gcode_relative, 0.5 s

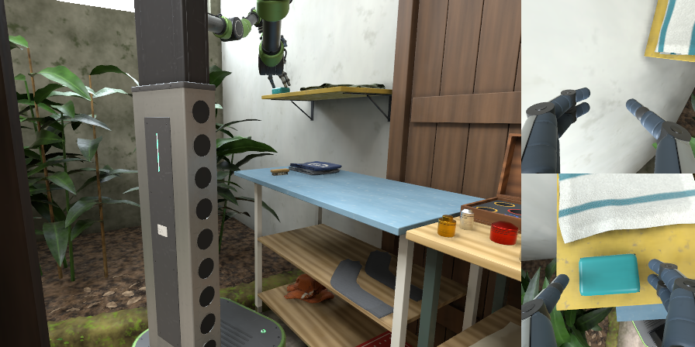R 723 192 1240, 43 -18 -88, -38 -93 0, 112, tips 0 -65 145, 12 64 147, -12 64 147. L 898 305 1461, 79 -29 -53, -50 19 -85, 50, tips 0 34 145, 12 -33 147, -12 -33 146. Base. Camera -712 -794 1073, 78 60 -18, 61 -79 0

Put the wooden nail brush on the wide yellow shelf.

T1 G91 G1 X-74.2 Y-37.8 Z45.6 A0.4 B0.9 C7.3 S112.3
T2 G91 G1 X0.0 Y0.0 Z0.0 A0.0 B0.0 C0.0 S50.3
